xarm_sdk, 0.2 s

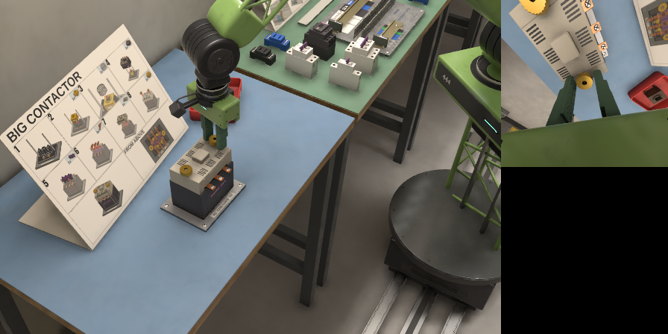R 900 96 128, 0 0 -100, 43 -90 0, 32. Base. Camera 1154 1017 1024, -24 -66 -71, -94 34 1
arm.set_servo_cartesian([899.9, 96.3, 127.8, -179.9, -0.2, 25.2])
arm.set_gripper_position(258)
base.move(0.0, 0.0, 0.0)

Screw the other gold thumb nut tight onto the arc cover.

arm.set_servo_cartesian([899.9, 96.2, 127.6, -179.9, -0.2, 46.2])
base.move(0.0, -0.1, 0.0)
